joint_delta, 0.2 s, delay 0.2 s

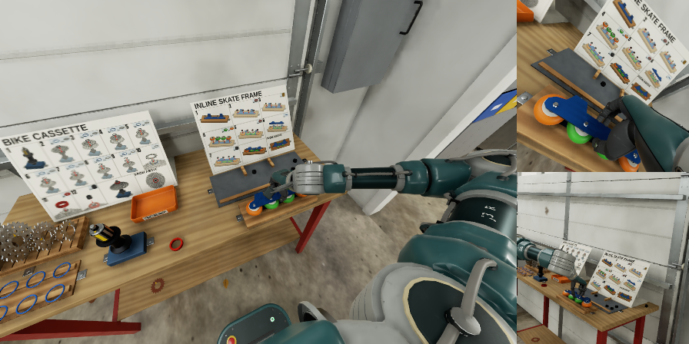R joints 80 80 -102 134 36 -59 71, 429 -241 56, 0 -1 -100, 100 0 0, 27, tips 15 24 124, 24 66 126, 6 67 125, -10 42 56, -22 41 51. Torso joints 706. Base. Head -23 48. Camera 125 -35 576, 62 -26 -74, -39 -92 0

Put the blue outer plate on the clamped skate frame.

R498500499500497501502485t502512497i500494498m500494498r500501499l501500501 B500500500 E501500
